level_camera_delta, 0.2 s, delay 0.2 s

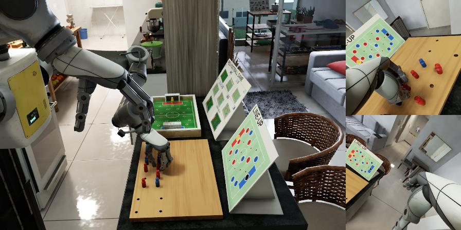R -121 247 469, 0 100 0, 100 0 0, 104, tips 9 -10 133, 25 112 135, 7 113 135, -11 113 131. L -89 686 926, 0 100 0, -91 0 41, 22, tips 15 -32 135, 26 -70 135, 7 -70 135, -11 -44 72. Base. Camera 730, -2 45 89, 100 5 0

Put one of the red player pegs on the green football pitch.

R500500500 L500504499500500500499t500500499i500500500m500500500r500500500
